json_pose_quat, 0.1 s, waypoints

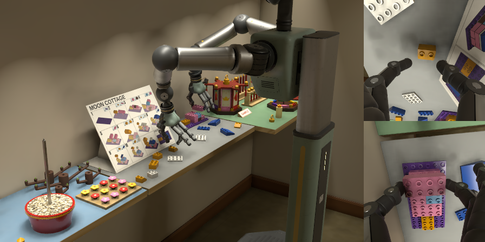R 595 -188 857, -1 -17 -98, -100 1 1, 56, tips 0 -37 145, 23 78 145, 0 37 146, -23 78 145. L 439 263 832, -5 -18 -98, 100 5 -6, 37, tips 0 28 145, 23 -102 129, 0 -27 146, -23 -103 129. Base. Camera -749 1889 1603, 54 -78 -32, -82 -57 0
{"right": {"position": [0.595, -0.188, 0.857], "rotation": [0.064, 0.701, -0.708, 0.059], "gripper": 0.056, "thumb": [0.000, -0.037, 0.145], "index": [0.023, 0.078, 0.145], "middle": [0.000, 0.037, 0.146], "ring": [-0.023, 0.078, 0.145]}, "left": {"position": [0.439, 0.263, 0.832], "rotation": [0.042, 0.684, 0.724, -0.082], "gripper": 0.037, "thumb": [0.000, 0.028, 0.145], "index": [0.023, -0.102, 0.129], "middle": [0.000, -0.027, 0.146], "ring": [-0.023, -0.103, 0.129]}, "base": [0.000, 0.000, 0.000]}

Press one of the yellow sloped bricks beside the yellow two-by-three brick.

{"right": {"position": [0.595, -0.187, 0.853], "rotation": [0.068, 0.697, -0.711, 0.061], "gripper": 0.042, "thumb": [0.000, -0.001, 0.132], "middle": [0.000, -0.016, 0.122]}, "left": {"position": [0.441, 0.262, 0.823], "rotation": [0.040, 0.683, 0.725, -0.081], "index": [0.023, -0.103, 0.129], "middle": [0.000, -0.027, 0.147]}}
